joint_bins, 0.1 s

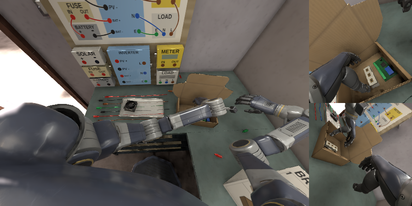R joints 24 49 27 55 43 -105 -108, 586 -347 150, 42 24 -87, 25 90 37, 56, tips 15 12 124, 21 82 125, 4 82 126, -12 83 121, -27 85 109. L joints -36 44 -21 61 -18 -86 63, 525 -132 86, 0 0 -100, -98 -19 0, 87, tips 15 4 124, 21 -98 125, 4 -98 125, -13 -98 122, -27 -96 107. Torso joints 615. Base. Head 20 55. Camera 101 23 665, 53 20 -82, 35 -94 0

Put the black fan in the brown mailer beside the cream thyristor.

128 128 128 128 128 128 128 148 128 128 128 128 128 128 128 128 128 128 128 128 128 128 128 134 120 128 148 127 119 120 240 128 128 128 128 128 128 128 128 128 128 128 128 128 128 128 128 128 128 128 128 128
